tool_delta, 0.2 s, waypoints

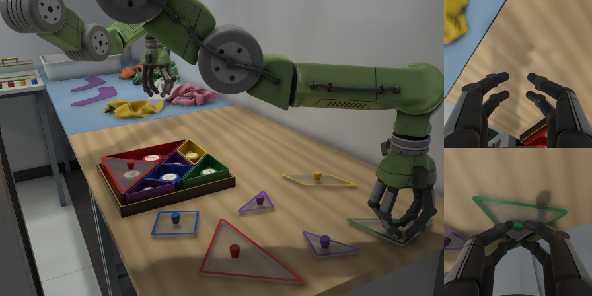R 305 417 635, 0 100 0, 100 0 8, 16, tips 18 -15 147, 18 17 147, -18 11 146, -18 -10 147. L -230 309 1349, 0 100 0, 91 0 -40, 30, tips 18 23 146, 18 -23 146, -18 -23 147, -18 23 147. Base. Camera 444, -2 36 93, 100 5 0

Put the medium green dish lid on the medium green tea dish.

R500500494500500500484t500516493i500476490m500482490r500518490 L500500500500500500501t500500500i500500500m500500500r500500500 B500500500
